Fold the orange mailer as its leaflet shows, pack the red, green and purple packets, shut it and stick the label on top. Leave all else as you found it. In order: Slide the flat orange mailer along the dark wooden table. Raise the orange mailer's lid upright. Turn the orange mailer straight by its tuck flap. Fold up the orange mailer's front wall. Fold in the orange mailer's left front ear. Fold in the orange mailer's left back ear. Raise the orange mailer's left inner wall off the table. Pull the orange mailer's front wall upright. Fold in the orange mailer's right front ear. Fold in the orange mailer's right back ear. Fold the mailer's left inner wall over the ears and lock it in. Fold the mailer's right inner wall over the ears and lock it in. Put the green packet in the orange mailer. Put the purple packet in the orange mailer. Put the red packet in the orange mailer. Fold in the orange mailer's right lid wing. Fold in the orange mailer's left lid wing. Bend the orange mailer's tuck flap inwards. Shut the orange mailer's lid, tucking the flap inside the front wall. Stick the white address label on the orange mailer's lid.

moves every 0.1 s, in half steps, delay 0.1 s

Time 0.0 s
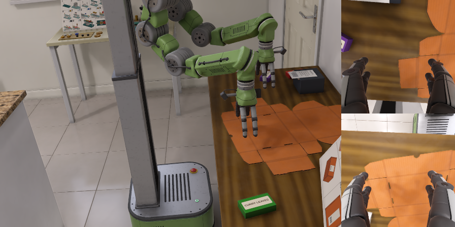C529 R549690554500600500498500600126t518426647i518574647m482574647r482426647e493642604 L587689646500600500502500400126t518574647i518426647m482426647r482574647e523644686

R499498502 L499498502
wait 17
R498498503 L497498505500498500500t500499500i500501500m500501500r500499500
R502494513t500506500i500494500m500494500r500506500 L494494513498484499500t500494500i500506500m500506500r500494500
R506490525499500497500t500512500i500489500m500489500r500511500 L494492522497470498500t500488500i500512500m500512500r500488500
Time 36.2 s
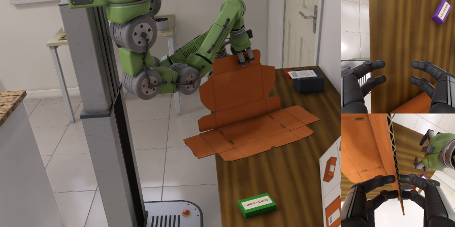C529 R557651609519594530475475593000t518488628i518504629m482510628r482493629e495639555 L548686648520593530598481494049t519533632i518467631m482467632r482532632e465658630

L555492536500500504500
L536494525484504504500
L520496517470506503500
L510498511464506501500
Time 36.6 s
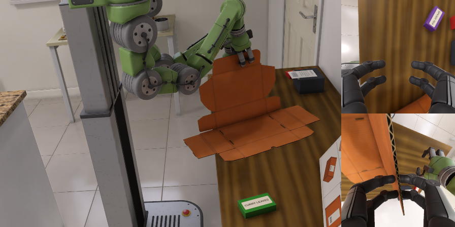C529 R557651609519594530475475593000t518488628i518504629m482510628r482493629e495639555 L557686654517596522599485493049t519533632i518467631m482467632r482532632e476656631

L509496508463506503500
L526494516470506503500
L551494531482502506500
L556494532492500505500
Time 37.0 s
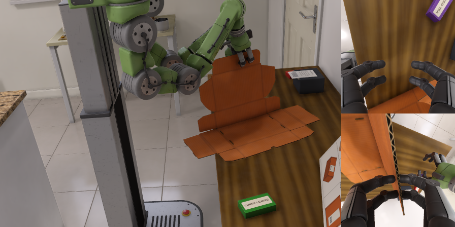C529 R557651609519594530475475593000t518488628i518504629m482510628r482493629e495639555 L562685657514599500599486493049t519533632i518467631m482467632r482532632e486653636

L533496518
hold
hold
hold
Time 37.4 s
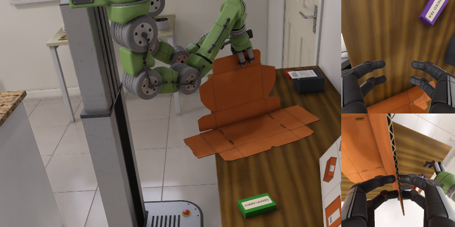C529 R557651609519594530475475593000t518488628i518504629m482510628r482493629e495639555 L567685660513599499599487494049t519533632i518467631m482467632r482532632e491652638

hold
hold
L499500497
Rm500490496 L499500495
hold
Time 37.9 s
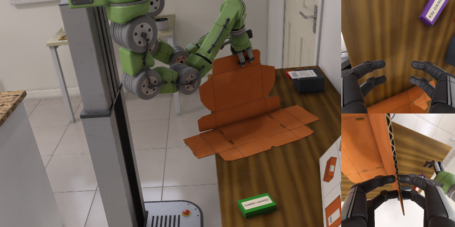C529 R557651610519594530475475593000t518488628i518504629m482510628r482493629e495639555 L567685659513599500599487494049t519533632i518467631m482467632r482532632e491652638

hold
L498498499
R501500498500502500500
R510500495500514500500
R521500492502528501500e508498502
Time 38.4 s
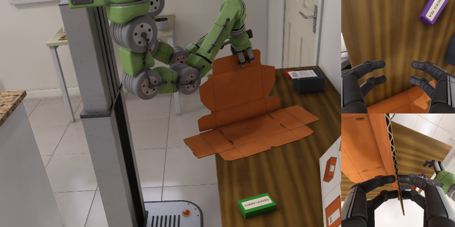C529 R558651609520594529478475594000t518488628i518504628m482510629r482493629e495639556 L567685659513599500599487494049t519533632i518467631m482467632r482532632e491652638

R528500489502536501500e510498504
R532502487500538500500e509498505
R531504484500538500500e509500505
R528504482500538500500
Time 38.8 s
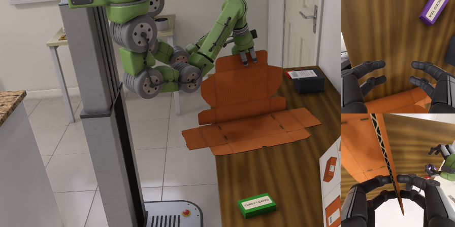C529 R564651607526594524502475597000t518488628i518504628m482510629r482494629e497638557 L567685659513599500599487494049t519533632i518467631m482467632r482532632e491652638

R527504479500538500500i500489494m500490495
R528504477500538500500
R526504476500538500500
R523504474501538498500
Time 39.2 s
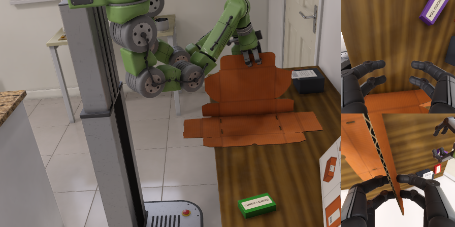C529 R570651603531594516527475593000t518488628i518504628m482510629r482494629e499638557 L567685659513599500599487494049t519533632i518467631m482467632r482532632e491652638

R521502473501538498500
R519500472498540499500
R516498470498540499500
R513498471500538500500
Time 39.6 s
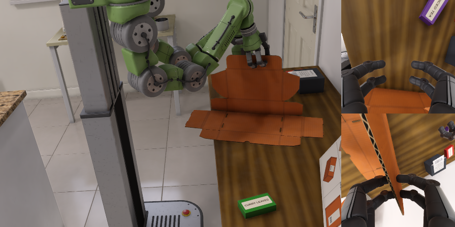C529 R574652598534594508548475584000t518488628i518504628m482510629r482494629e500638558 L567685659513599500599487494049t519533632i518467631m482467632r482532632e491652638

R512498470501536498500
R513498468499536497500
R509498466498538499500i500490493r500515488
R506498466500538500500
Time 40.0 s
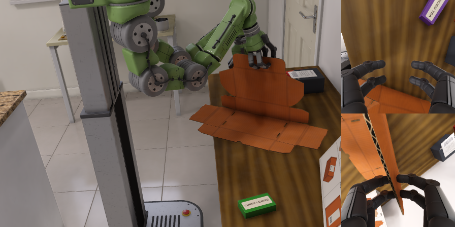C529 R577651591536593497571475566000t518488628i518504628m482510629r482494629e502637558 L567685659513599500599487494049t519533632i518467631m482467632r482532632e491652638

R504498467500538500500
R502500466500538500500e499484495 Le502502501
R499498467500536500500e495480492 Le502504501
R498498466498536499500
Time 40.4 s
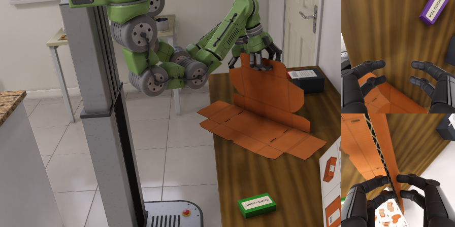C529 R578651584534593488586475545000t518488628i518504628m482510629r482494629e502634557 L567685659513599500599487494049t519533632i518467631m482467632r482532632e491652638

R498498466499538497500
R495500466501538498500m500490494
R492500467500536500500i500490494
R490500466500536500500
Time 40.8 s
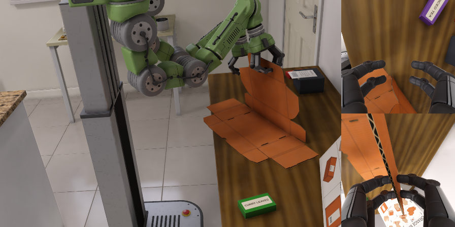C529 R577651577530593480594474522000t518488628i518504628m482510629r482494629e502633556 L567685659513599500599487494049t519533632i518467631m482467632r482532632e491652638

R488498467500538500500
R485498467500538500500
R483498471498538499500
R482500472498534499500
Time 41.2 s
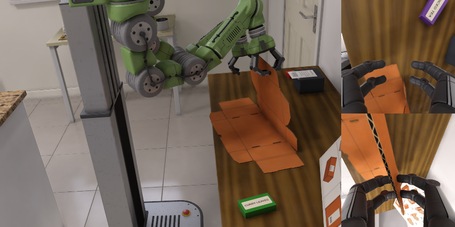C529 R575651571524593472596474496000t518489628i518504629m482510629r482494629e500629554 L567685659513599500599487494049t519533632i518467631m482467632r482532632e491652638

R488498481500522500500t501505497
R495498490
hold
hold
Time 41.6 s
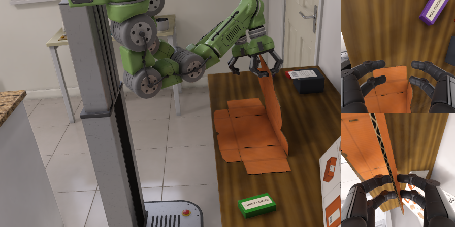C529 R573651568521593470596474486000t519488628i518504629m482510629r482494629e500626553 L567685659513599500599487494049t519533632i518467631m482467632r482532632e491652638

L538502484501500498500t500503505i500494508m500494507r500506507
L578506468500498496500t500509512i500489516m500489515r500512515
L598510459500496493500t500514514i500488514m500487513r500513513
L592516458500494493500i500491507m500491507r500510507
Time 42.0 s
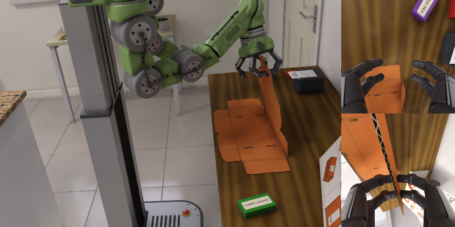C529 R573651569521593470596474487000t519488628i518504629m482510629r482494629e500626553 L580687654515599500599485495069t519541643i518456645m482456645r482544644e500652638

L575520457500496493500i500496502m500496502r500504502
L561522458500496493500
Ri500489493 L543526456500496493500
L532530456t500501499
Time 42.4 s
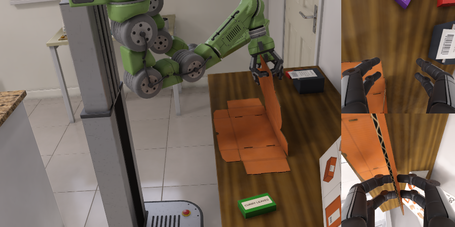C529 R573651569521593470596474487000t519488628i518504629m482510629r482494629e499626553 L593692646518598500598482498079t519547647i518452647m482452646r482548646e508651636

Rm500489493 L519536458500498496500t500501500
L513542463
L508546472
L504544482
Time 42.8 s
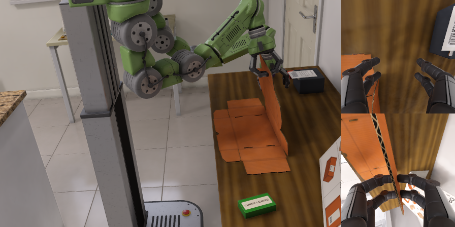C529 R573651569521593470596474487000t519488628i518504629m482510629r482494629e499626553 L597699640520598501598480499080t519548647i518452647m482452646r482548646e509652633

L499540490
L498532496
L498524499
L498516499
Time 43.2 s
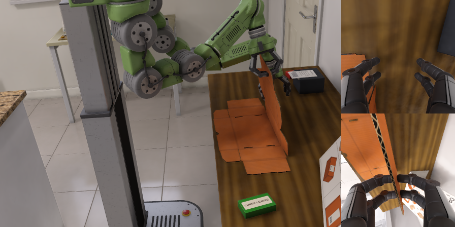C529 R573651569521593470596474487000t519488628i518504629m482510629r482494629e499626553 L597708638520598501598480499080t519548647i518452647m482452646r482548646e508654632

L498510499
R498500499
hold
hold
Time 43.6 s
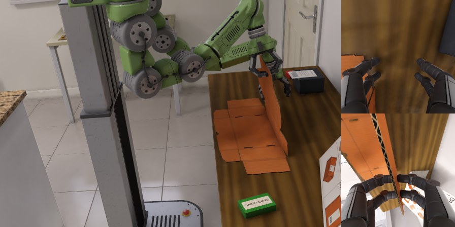C529 R573651568521593470596474487000t519488628i518504629m482510629r482494629e500627553 L597708638520598501598480499080t519548647i518452646m482452646r482548646e509654633

R496500500500502500500 L487506499i500499500m500500501
R493500500 L472504499
R491500499500504500500 L462504498498502499500
R491500499 L456504499500504500500
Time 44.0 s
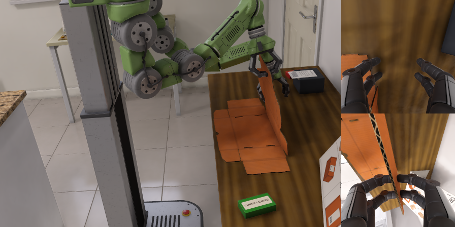C529 R573651569521593470596474486000t519488628i518504629m482510629r482494629e499626553 L595708638520598500598480499079t519548647i518453646m482456647r482548646e507655632

R491500499498504499500 L453504497501504498500m500495500
R491500499498504499500 L450504498501504498500i500497500m500494500
R491500499500506500500 L451504496500504500500
R491500499 L454504495499504502500m500492500
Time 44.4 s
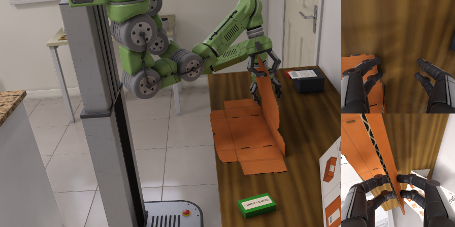C529 R571651569520593469595474483001t519487628i518504629m482511629r482495629e498625553 L585708637520598500598480496079t519548647i518453646m482457647r482548646e496659632

R491502499500506500500 L460504497i500497501m500491500
R491502499 L468504499m500490500
Ri500490494r500513490 L479504499i500497501m500490500
Lm500490499
